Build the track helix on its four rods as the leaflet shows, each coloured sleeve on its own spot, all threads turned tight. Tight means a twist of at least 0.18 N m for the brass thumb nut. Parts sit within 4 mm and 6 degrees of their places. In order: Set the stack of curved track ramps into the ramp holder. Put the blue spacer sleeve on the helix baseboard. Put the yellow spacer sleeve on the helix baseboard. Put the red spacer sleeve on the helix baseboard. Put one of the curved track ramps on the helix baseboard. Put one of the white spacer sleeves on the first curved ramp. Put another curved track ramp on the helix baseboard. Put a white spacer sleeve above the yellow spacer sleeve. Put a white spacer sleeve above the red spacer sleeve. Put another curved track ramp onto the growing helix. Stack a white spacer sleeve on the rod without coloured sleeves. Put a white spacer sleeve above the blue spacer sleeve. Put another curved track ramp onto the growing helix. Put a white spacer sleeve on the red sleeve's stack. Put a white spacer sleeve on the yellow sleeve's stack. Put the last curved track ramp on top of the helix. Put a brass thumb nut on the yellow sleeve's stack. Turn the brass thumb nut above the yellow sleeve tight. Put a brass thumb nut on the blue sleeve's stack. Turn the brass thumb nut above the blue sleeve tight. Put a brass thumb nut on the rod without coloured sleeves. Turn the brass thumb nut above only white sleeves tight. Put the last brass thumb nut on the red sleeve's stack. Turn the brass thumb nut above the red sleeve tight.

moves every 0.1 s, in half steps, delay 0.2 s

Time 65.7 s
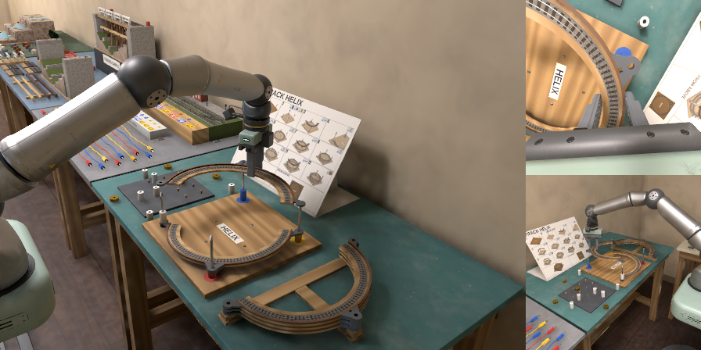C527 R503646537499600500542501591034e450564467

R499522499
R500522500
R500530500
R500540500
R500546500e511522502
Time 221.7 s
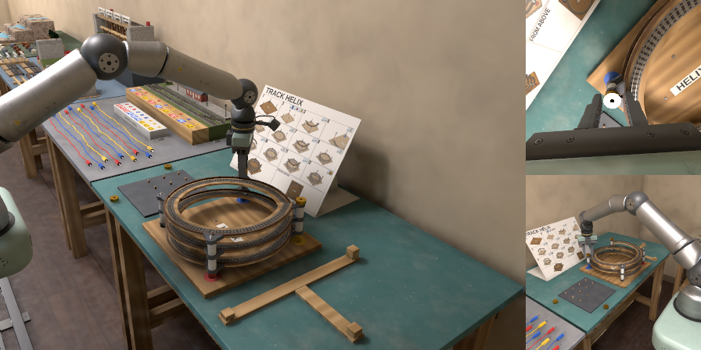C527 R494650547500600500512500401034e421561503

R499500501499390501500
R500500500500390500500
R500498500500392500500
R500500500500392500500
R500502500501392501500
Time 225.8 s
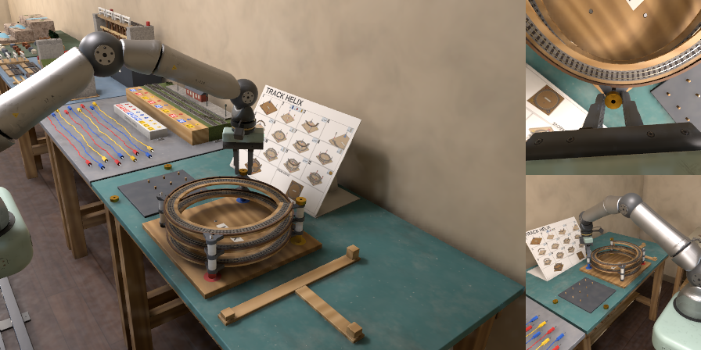C527 R494650548501600500400501500025e415561514

hold
R500500500
R500498500
R499484501500500500500
R495468506500494500500
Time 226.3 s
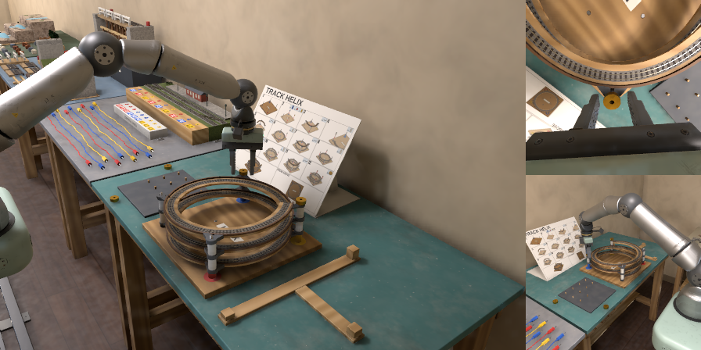C527 R494650547500600500400500501042e415561515

R474470523500474500500
R450482541501452501504
R428496560500432500500e470466503
R418508569500420500500e469470508
R410518575500414500500
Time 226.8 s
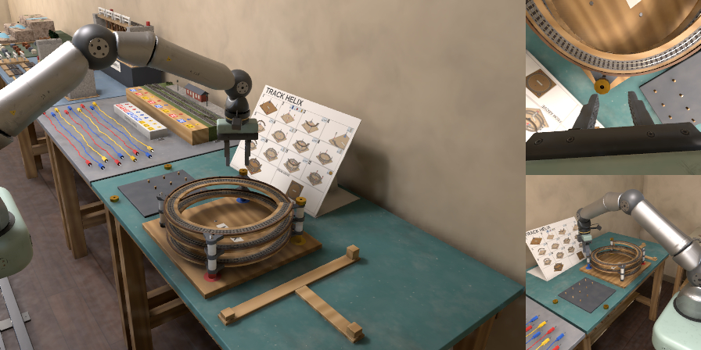C527 R488645553500600500402500482046e411556515

R408524576500412500500
R410524575500414500500
R412524575500414500500
R411526573499414501500
R410526575499414501500
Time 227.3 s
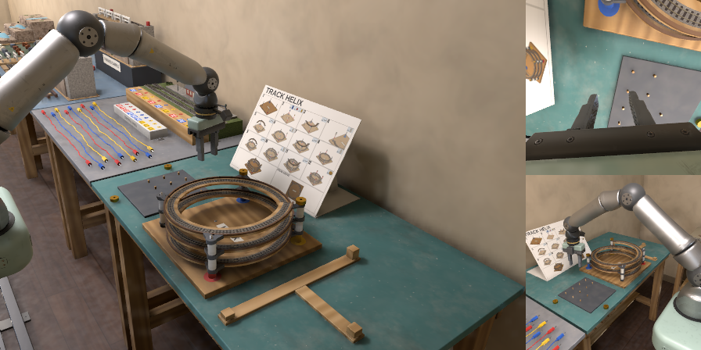C527 R464649573500600500445500416046e403551519

R410526575501414501500
R412524575501414501500
R421524569500420500500
R430526558500432500500
R453528538500454500500
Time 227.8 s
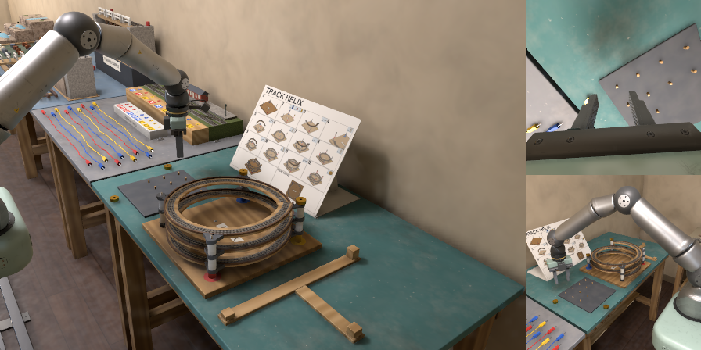C527 R437657596500600500533500406046e398554528

R477530520500478500500
R491520508501492501500
hold
hold
hold
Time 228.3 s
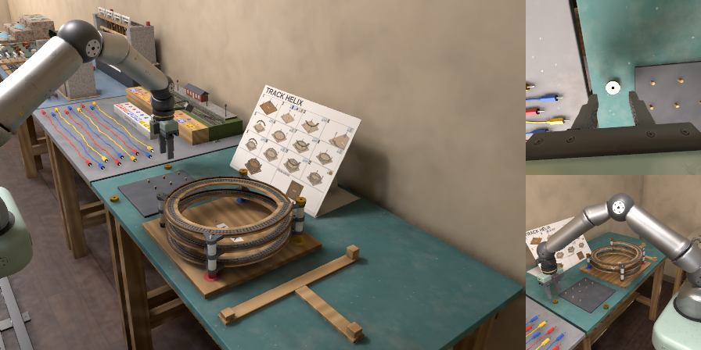C527 R428663603500600500560500420046e397558532

R500514500
R501530501
R501540501
R500542500e510524509
R500536500e510520506
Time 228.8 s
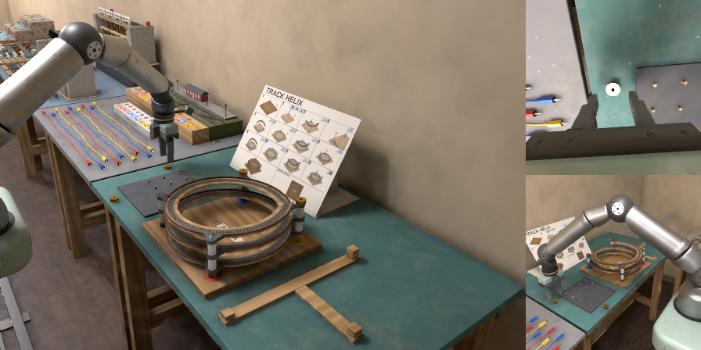C527 R428668603500600500559500420046e398561534

R500526500e506514505
Re502508504
R500504500
R500500500500500500460
R500500500500500500460
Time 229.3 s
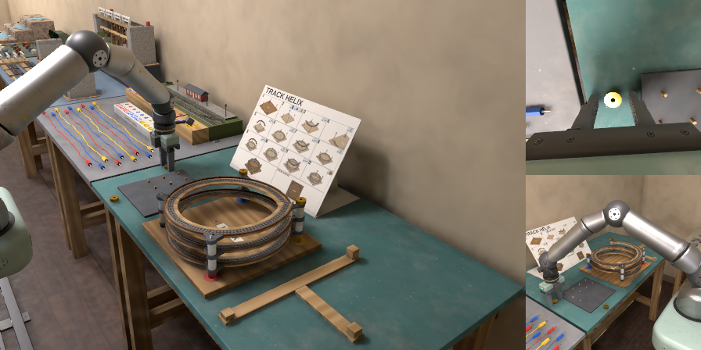C527 R428675603500600500559500419046e399564535

R500500500500500500471
hold
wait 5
R500478500
R501454496500496500500
R505440473500480500500
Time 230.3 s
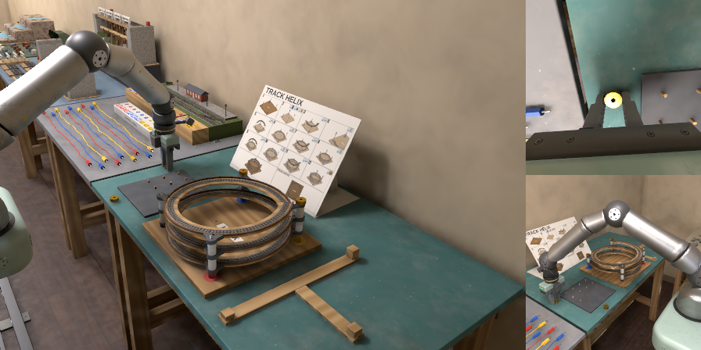C527 R428675603500600500559500419025e399564535

R510440447500460500500
R515448417500436500500
R519460394500418500500
R521466383499412501500
R521468383497410500500
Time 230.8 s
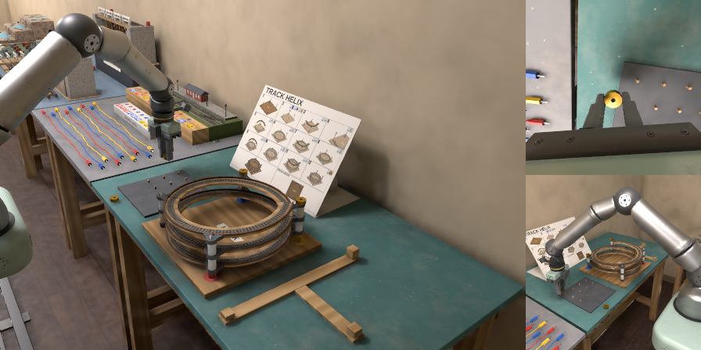C527 R431660589500600501585500448025e401548518

R521468383499408499500e514456397
R520468384500408500500
R521468383499410501500
R520468384499410501500
R521468383499408501500
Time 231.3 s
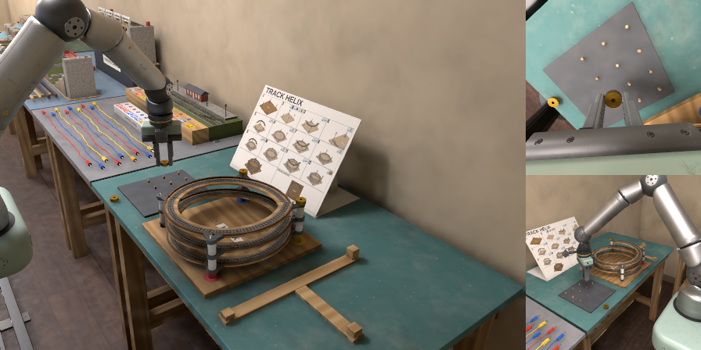C527 R436651556501600500595499531025e403536489

R521468383500408500500
R520468384500410500500
R519470388500414500500e473486410
R517476405500426500500e478492422
R514486427499444499500
